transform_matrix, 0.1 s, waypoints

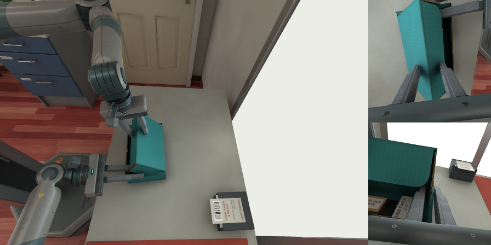R 642 -82 98, 96 14 -26, 15 -99 0, 18. L 629 47 168, 13 1 -99, -98 -14 -13, 44. Base. Camera 751 -270 713, 8 55 -83, 100 -2 8
right matrix: 0.252 0.147 0.956 0.642 0.042 -0.989 0.141 -0.082 0.967 0.004 -0.256 0.098; gripper: 0.018
left matrix: 0.144 -0.981 0.129 0.629 -0.990 -0.143 0.012 0.047 0.007 -0.129 -0.992 0.168; gripper: 0.044
base: 0.000 0.000 0.000

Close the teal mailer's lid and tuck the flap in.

right matrix: 0.257 0.149 0.955 0.632 0.039 -0.989 0.144 -0.082 0.966 0.000 -0.260 0.098
left matrix: 0.146 -0.981 0.130 0.630 -0.989 -0.145 0.017 0.048 0.002 -0.131 -0.991 0.165
